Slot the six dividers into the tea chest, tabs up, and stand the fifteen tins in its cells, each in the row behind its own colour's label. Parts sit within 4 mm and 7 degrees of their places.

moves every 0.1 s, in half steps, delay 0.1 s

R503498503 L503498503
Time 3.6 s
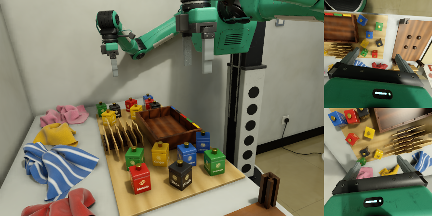C521 R448544475500600500525500403110e463526560 L522524374500600500525499403110e612492367

B499503499
B498510497
R501498501 L501498501 B495519495
R503498497 B493529492
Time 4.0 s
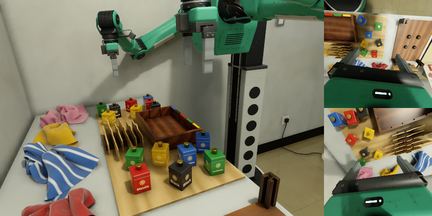C521 R449544474500600500524500403110e466526557 L523524372501600499524499403110e613492363

B490539490
B489547487
B487553485
B486558484
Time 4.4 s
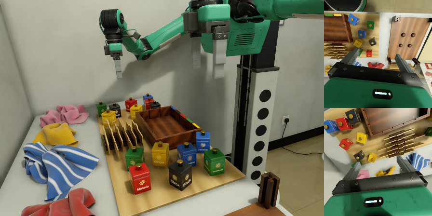C521 R457544460500600500521500402110e476526544 L527524356500600500521500402110e616492345

B485562483
B484565482
B484566482
B485565483
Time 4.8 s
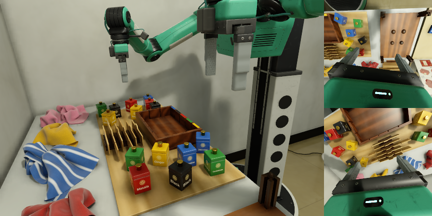C521 R467544442500600500516500401110e490526525 L531524334500600500515500401110e620492319

B485563483
B486559484
B487553485
B489546488
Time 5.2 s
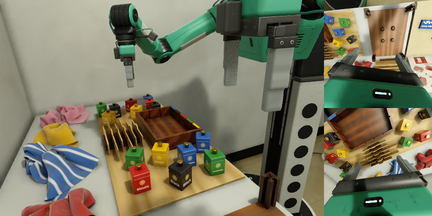C521 R474544425500600500511500401110e501526507 L533524314500600500511500401110e621492294

B490538490
B493530492
B495520494
B497510497
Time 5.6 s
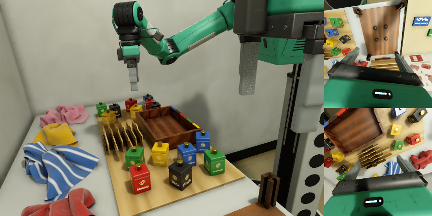C521 R478544415500600500509500400110e507526497 L534524303500600500508500400110e621492281

hold
hold
hold
hold
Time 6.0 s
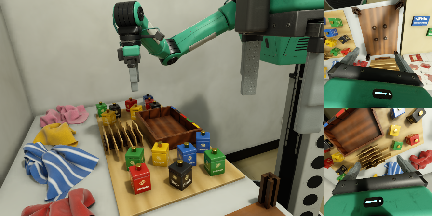C521 R478544416500600500509500400110e508526497 L534524304500600499508499400110e622492281

R497504501500492500460e493486507
R491510506500482500460e484470521
R481520514500466500460e477450535
R473530516500450500460e476440537 L501496506
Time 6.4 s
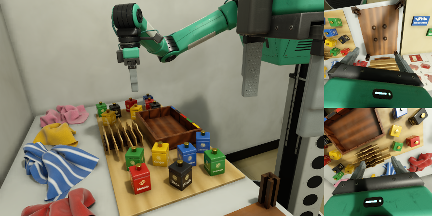C521 R476546416500600500522500402062e505520501 L535524303500600500508500400110e622492281

R467538519498440499460e483456530
R465542518498434499475
R463542517497432501500
R462542519499432502500
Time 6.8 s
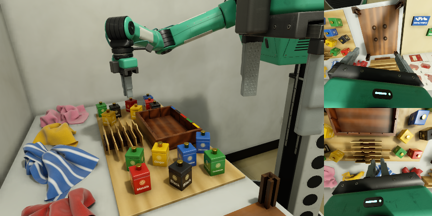C521 R468555419500600500564500423015e503515506 L534524303500600500508500400110e622492281

R463544521500432500500
R464542520500432500500
R462542519499432502500
R462542519499432502500
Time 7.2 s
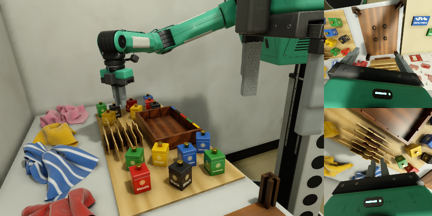C521 R461564423500600500590500457015e503515507 L534524303500600500508500400110e622492281

R462544519500432500500
R465542518500432500500
R468540517499438502500
R471538515499444502500
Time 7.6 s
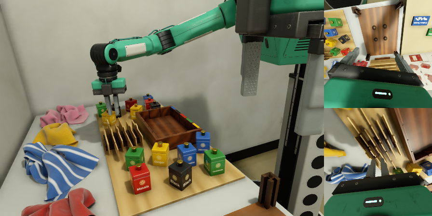C521 R453573426500600500600500505015e503515505 L534524303500600500508500400110e622492281

R478538512499456502500
R485538509499468502500
R491532506500480500500
R495524504500490500500
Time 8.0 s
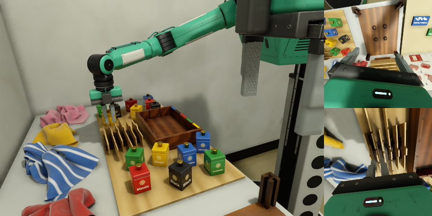C521 R448583428500600500594500535015e504518503 L534524303500600500508500400110e622492281

R499518502
R502516504
R502510504
R502506504
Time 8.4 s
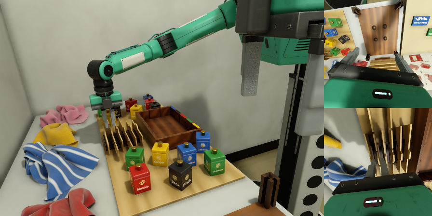C521 R447586428500600500593500537015e504519502 L534524303500600500508500400110e622492281

hold
hold
R502498501
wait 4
R503496502
R505494503
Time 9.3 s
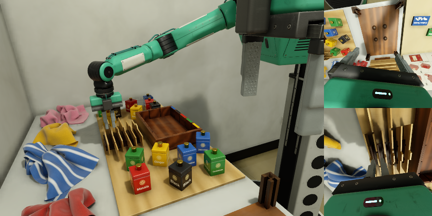C521 R447587428500600500593500536015e505520502 L534524303500600500508500400110e622492281

hold
hold
R501498503
hold
R502498501
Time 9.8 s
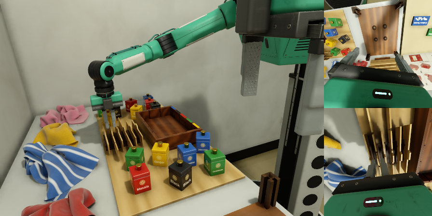C521 R448586428500600500593500536015e504520503 L534524303500600500508500400110e622492281

R504498498500498500500
R502504497
R502514497
R503528499
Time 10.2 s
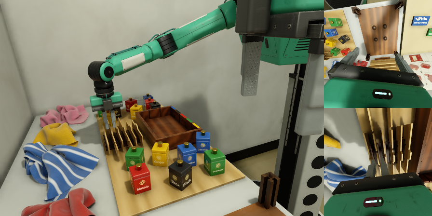C521 R448588428500600500593500537015e505520501 L534524303500600500508500400110e622492281

R504540500
R503540502
R502530504
R501514503501500503500
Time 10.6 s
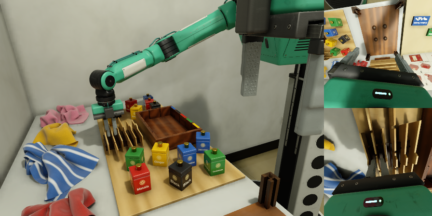C521 R448596428500600500593500537015e506524499 L534524303500600500508500400110e622492281

hold
R503500502
hold
R502498501500500500485
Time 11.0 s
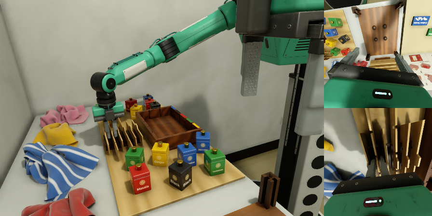C521 R448597428499600500593500537015e506524499 L534524303500600500508500400110e622492281

R502498501
hold
hold
hold
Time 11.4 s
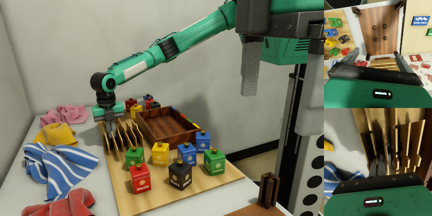C521 R448597427500600500593500537003e506524499 L534524303500600500508500400110e622492281

hold
hold
hold
R501490503
R501474503
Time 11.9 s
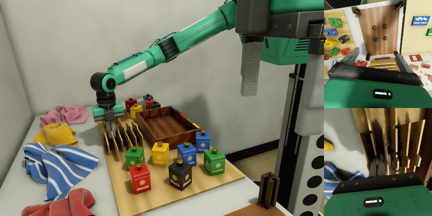C521 R448596428500600500593500537003e506524499 L534524303500600500508500400110e622492281

R502448501
R502420501
R503408502e483458515
R508418503e486462515
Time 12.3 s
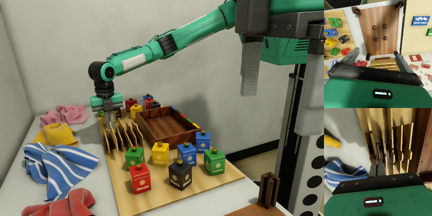C521 R448582427499600500593501537003e504518503 L534524303500600500508500400110e622492281

R523444512e493478526
R548472521
R574490533
R593498540
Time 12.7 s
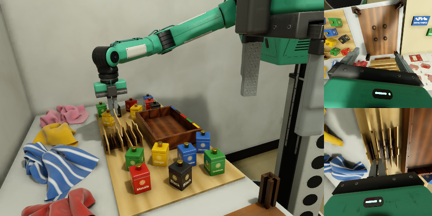C521 R455575430499600501593501537003e503515509 L534524303500600500508500400110e622492281

R604498545
R609500546499500497500
R602500544
R593500540e522510559
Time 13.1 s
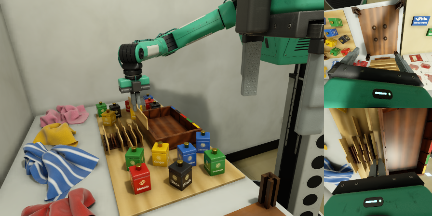C521 R476575439499600500593501537003e507520526 L534524303500600500508500400110e622492281

R580502534e519508545
R564508526e516510534
R545512519e512510522
R526510512
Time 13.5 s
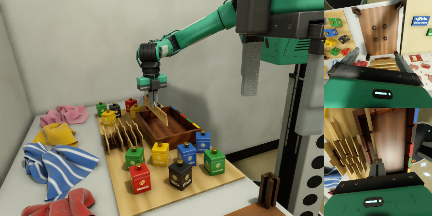C521 R492576446500600500593500537003e512523538 L534524303500600500508500400110e622492281

R513508506
R506506502
hold
hold
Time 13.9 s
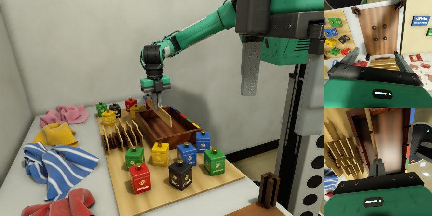C521 R493578447500600500593500537003e513523538 L534524303500600500508500400110e622492281

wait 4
R504508498
R506518494499500502500
R505524496
R503526499
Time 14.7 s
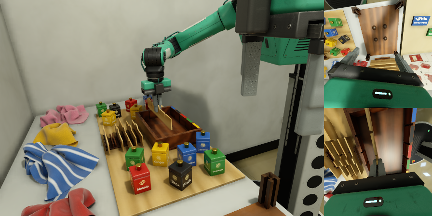C521 R494580446499600500593501537003e513525538 L534524303500600500508500400110e622492281

R502522501
R502516501
R502508501
hold
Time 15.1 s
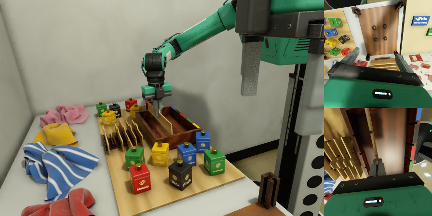C521 R494585445499600501593501537003e514527537 L534524303500600500508500400110e622492281

hold
hold
R503500502496500500500
R506500502494502498500
hold
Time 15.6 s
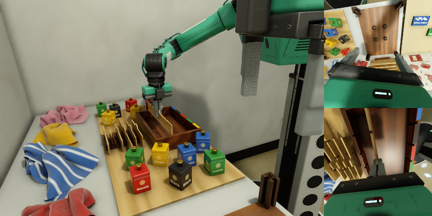C521 R494585445499600500593501537003e514527537 L534524303500600500508500400110e622492281

R506500502497502498500
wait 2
R502498501
R502500501498500499500
hold
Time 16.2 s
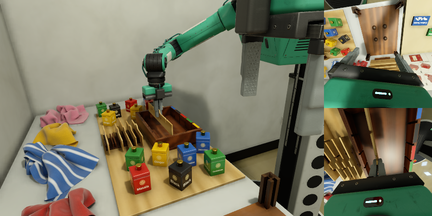C521 R494585445499600498593501537003e515527538 L534524303500600500508500400110e622492281

R500500500498498499500
hold
R502498501498500499500
R502498501
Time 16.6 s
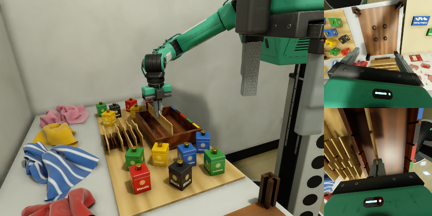C521 R494585445501600497593500537003e515528538 L534524303500600500508500400110e622492281

hold
R502500501
R502506501
R502516501
R502528501
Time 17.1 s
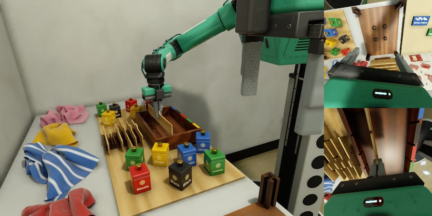C521 R494587445501600497593501537003e515528538 L534524303500600500508500400110e622492281

R502534501
R502530501
R502524501
R502516501
